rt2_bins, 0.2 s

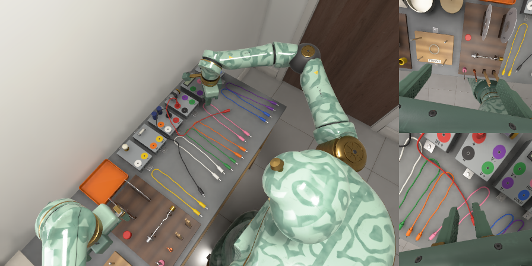R 578 -234 128, 3 4 -100, 80 -60 0, 24. L 416 329 314, 0 0 -100, 0 -100 0, 110. Base. Camera 215 219 974, 30 -34 -89, -74 -67 0

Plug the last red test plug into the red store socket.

0 112 108 117 98 150 137 199 128 128 128 128 128 128 0 128 128 128
